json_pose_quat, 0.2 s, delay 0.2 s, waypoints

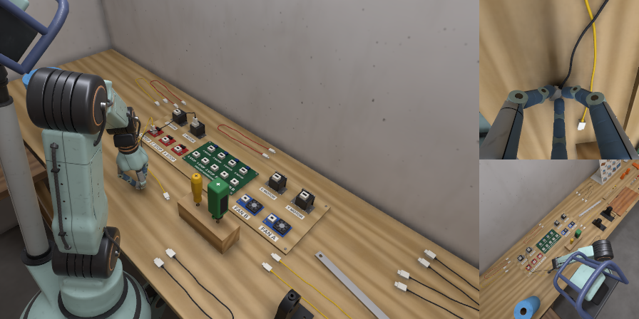R 214 205 884, 2 -1 -100, 77 -64 3, 14, tips 0 -17 147, 10 7 146, -13 8 147. Base. Camera -105 -507 1679, 55 48 -69, 68 -73 4
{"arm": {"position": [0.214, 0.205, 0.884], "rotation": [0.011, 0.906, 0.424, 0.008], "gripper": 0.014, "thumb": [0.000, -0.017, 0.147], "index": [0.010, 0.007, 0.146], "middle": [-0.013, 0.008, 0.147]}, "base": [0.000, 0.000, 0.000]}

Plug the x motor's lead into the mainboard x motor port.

{"arm": {"position": [0.215, 0.206, 0.883], "rotation": [0.010, 0.905, 0.424, 0.008], "gripper": 0.000, "thumb": [0.000, -0.007, 0.142], "index": [-0.001, -0.001, 0.139], "middle": [-0.001, 0.000, 0.140]}, "base": [0.001, -0.001, 0.001]}
